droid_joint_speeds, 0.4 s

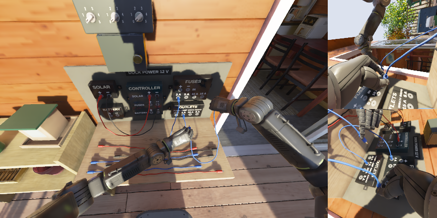R joints 17 56 -14 123 49 -60 -41, 529 -277 239, 62 -31 -72, 44 90 0, 1, tips 13 30 105, 14 50 106, 5 38 53, -9 36 47, -18 35 43. L joints 26 18 -66 97 46 7 -59, 459 -149 159, 77 -56 -32, 24 71 -66, 1, tips 13 -29 105, 13 -49 106, 6 -38 53, -9 -36 47, -18 -35 43. Torso joints 687. Base. Camera 134 -6 654, 70 -4 -71, -6 -100 0

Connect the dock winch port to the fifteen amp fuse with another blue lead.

[0.31, -0.13, -0.21, -0.35, 0.41, 0.07, -0.56, 1.00, 0.000, 0.000, 0.000, 0.000, 0.000, 0.000, 0.000, 0.000, 0.000, 0.000, 0.000, 0.000, 0.000, 0.000, 0.000, 0.01, -0.54, 0.43, -0.43, -0.42, -0.89, -0.11, 1.00, 0.000, 0.000, 0.000, 0.000, 0.000, 0.000, 0.000, 0.000, 0.000, 0.000, 0.000, 0.000, 0.000, 0.000, 0.000, -0.001, 0.000, 0.000, 0.000]
